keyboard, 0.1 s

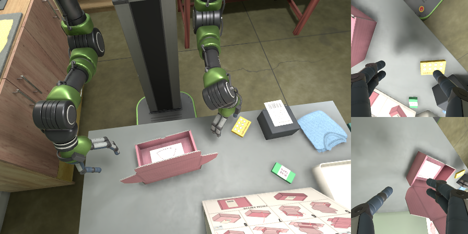R -265 639 174, 45 89 -3, 67 -31 68, 70, tips 0 -44 145, 12 43 146, -12 43 147. L 167 716 336, 6 99 -15, 73 6 68, 99, tips 0 59 146, 12 -58 147, -12 -57 147. Base. Camera 819, -4 89 46, 100 5 0

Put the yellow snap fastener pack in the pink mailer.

L> d17 f1 w8 i1 q3 x2
